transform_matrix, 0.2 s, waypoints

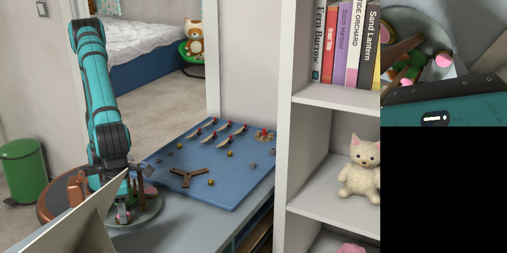R 598 -479 820, 1 0 -100, 68 -73 0, 44. Camera 1266 -1148 1494, -49 76 -42, 85 52 -6
matrix: 0.731 0.682 0.005 0.598 0.682 -0.731 -0.002 -0.479 0.003 0.005 -1.000 0.820; gripper: 0.044

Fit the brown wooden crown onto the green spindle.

matrix: 0.728 0.685 0.004 0.598 0.685 -0.728 -0.001 -0.477 0.003 0.004 -1.000 0.850
